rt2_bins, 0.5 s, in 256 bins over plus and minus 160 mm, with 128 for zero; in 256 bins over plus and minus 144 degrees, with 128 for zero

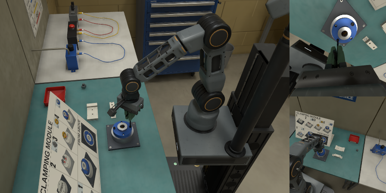R 396 72 136, 0 0 -100, 84 -54 0, 5. Base. Camera 390 777 903, -5 -73 -68, -100 3 4

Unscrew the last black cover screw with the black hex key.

0 128 128 124 128 128 138 255 128 128 128
